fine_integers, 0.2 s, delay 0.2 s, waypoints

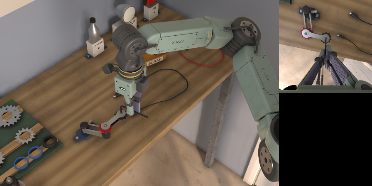R 661 -16 123, 0 0 -100, -12 -99 0, 3. Camera 360 633 940, 27 -63 -72, -92 -39 0
66150,-1587,12305,31341,-1819,15,256

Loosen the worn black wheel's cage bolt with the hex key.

66219,-2726,12309,31277,2921,8,1
